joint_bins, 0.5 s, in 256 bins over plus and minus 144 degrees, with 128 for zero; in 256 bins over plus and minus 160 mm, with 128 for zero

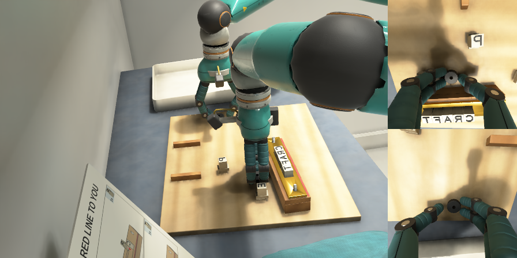R joints 111 70 -82 93 -84 81 -143, 571 -240 29, 3 1 -100, 98 17 3, 29, tips 0 -24 145, 12 21 146, -12 21 147. L joints 132 39 -99 95 -74 72 -10, 488 -2 30, 0 3 -100, 3 -100 -3, 20, tips 0 19 146, 12 -18 147, -12 -19 147. Torso joints 364. Base. Camera 485 659 526, 15 -85 -51, -99 -10 -11

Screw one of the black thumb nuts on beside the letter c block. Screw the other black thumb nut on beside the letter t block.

128 128 128 128 128 128 128 31 128 129 128 128 124 128 128 124 128 128 128 128 128 128 128 128 5 128 125 126 128 129 127 128 130 127 128 128 128 128
